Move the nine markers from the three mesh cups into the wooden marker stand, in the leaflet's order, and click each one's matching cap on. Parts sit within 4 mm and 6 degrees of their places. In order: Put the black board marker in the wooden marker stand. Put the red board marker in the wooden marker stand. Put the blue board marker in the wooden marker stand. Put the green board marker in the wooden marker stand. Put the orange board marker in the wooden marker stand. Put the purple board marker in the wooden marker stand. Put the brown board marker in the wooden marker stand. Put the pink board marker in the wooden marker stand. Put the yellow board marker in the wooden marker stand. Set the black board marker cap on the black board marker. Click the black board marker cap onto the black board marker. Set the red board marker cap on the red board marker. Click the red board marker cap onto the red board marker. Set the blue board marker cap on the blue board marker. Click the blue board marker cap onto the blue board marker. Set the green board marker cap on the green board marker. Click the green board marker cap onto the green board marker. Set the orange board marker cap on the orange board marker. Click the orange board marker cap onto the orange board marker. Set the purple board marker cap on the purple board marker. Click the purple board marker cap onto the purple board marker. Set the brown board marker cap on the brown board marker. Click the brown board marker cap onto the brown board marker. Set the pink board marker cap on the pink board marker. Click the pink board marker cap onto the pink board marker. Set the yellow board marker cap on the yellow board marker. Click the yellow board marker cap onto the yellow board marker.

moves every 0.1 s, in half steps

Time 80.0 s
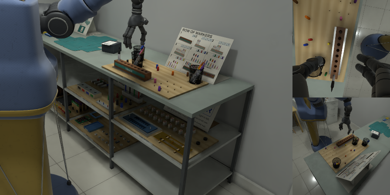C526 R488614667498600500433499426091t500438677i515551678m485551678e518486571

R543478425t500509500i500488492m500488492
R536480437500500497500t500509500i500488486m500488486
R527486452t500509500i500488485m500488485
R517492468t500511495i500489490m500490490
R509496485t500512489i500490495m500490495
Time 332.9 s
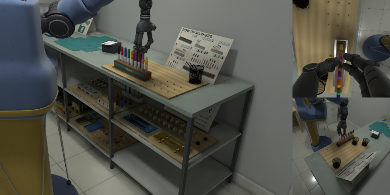C526 R500620659500600499426500433004t500487676i515514678m485512678e519488561

Rt500504500i500496500m500494500
Rt500504500i500496500
Rt500504500i500495500
Ri500495500
R498502496t500505498i500496499m500495498
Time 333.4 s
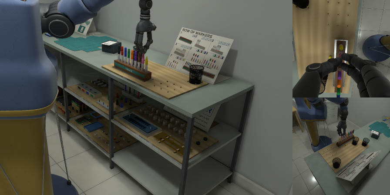C526 R500620659500600499426500433000t500492676i515508678m485507678e519488561

R498506496t500513494i500491496m500489495
R498512499t500517491i500488494m500486493
R498514499t500513494i500491496m500489495
R498516499t500507497i500495498m500494497
R498520496t500515492i500489494m500487494
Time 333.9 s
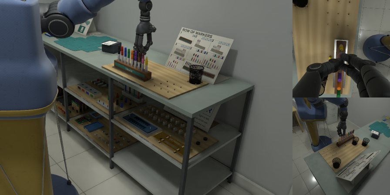C526 R500622659500600500426500433000t500495675i515506677m485504677e520489562

R498522496t500520489i500485492m500483492
R498522496t500520489i500484492m500482492
hold
Rt500519489
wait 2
R497500498t500516491i500488494m500487494
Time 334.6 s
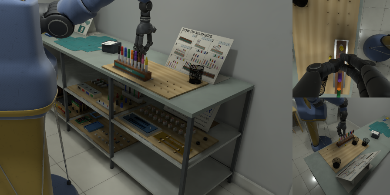C526 R500623659500600501426500433000t500497673i515505676m485504676e521490562

R497478498498498499500t500501497i500500498m500500498
R496450499500490500500t500485502i500514501m500514501
R494422498500482500500t500481503i500517502m500516502
R495406496500472500500t500481504i500516503m500517503
R497402498500466500500
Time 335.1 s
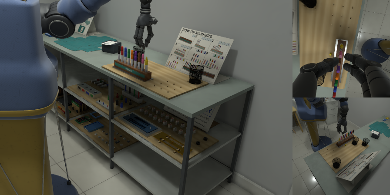C526 R500609659500600501435501424017t500479676i515520678m485518678e515482557

R499408502499464502500
R501422508499464502500
R504448521500468500500
R507474531500470500500
R508508539500470500500e503496548
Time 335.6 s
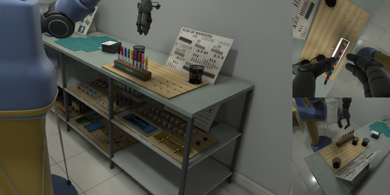C526 R501592663500600500462500407025t500475677i515523678m485523678e507473557

R510534543500466500500
R508548542500464500500
R506552538500462500500
R505556532503460500500
R506558528503460500500
